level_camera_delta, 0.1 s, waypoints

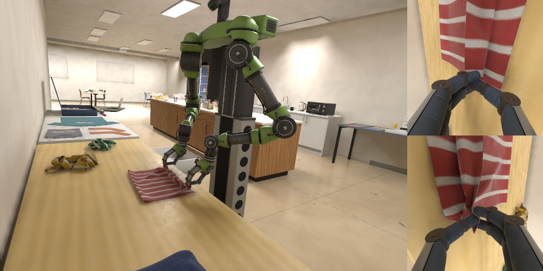R -196 464 1288, -63 67 -40, -56 -74 -36, 0, tips 0 -2 141, 12 6 144, -12 5 144. L -36 463 1024, -63 67 -40, 56 74 36, 0, tips 0 0 143, 12 -1 145, -12 -5 147. Base. Camera 1309, 2 21 98, 100 -7 0

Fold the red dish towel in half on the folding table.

R503505503500499500500t500516491i500485493m500485493 L505505504500500501501t500477484i500517490m500524486 B499500500
